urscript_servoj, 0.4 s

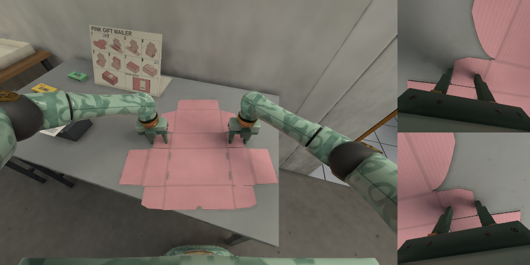R joints 60 24 -65 70 90 -102 72, 540 -168 794, -1 5 -100, 0 -100 -5, 53. L joints 86 26 -112 72 110 -69 67, 540 171 794, 0 -6 -100, 1 -100 6, 50. Torso joints 328. Base. Head 0 52. Camera 143 0 1358, 62 0 -79, 0 -100 0
servoj([1.0490, 0.4172, -1.1301, 1.2303, 1.5723, -1.7789, 1.2554]) # right
rq_move(132) # right
servoj([1.4996, 0.4532, -1.9500, 1.2555, 1.9112, -1.2074, 1.1696]) # left
rq_move(138) # left
set_torso([0.328])
set_base([0.000, 0.000, 0.0000])
set_head([0.0006, 0.9074])

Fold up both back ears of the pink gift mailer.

servoj([1.0470, 0.4034, -1.1226, 1.2144, 1.5708, -1.7564, 1.2308]) # right
rq_move(138) # right
servoj([1.4945, 0.4556, -1.9449, 1.2456, 1.9121, -1.2039, 1.1535]) # left
rq_move(139) # left
set_base([0.000, 0.000, 0.0003])
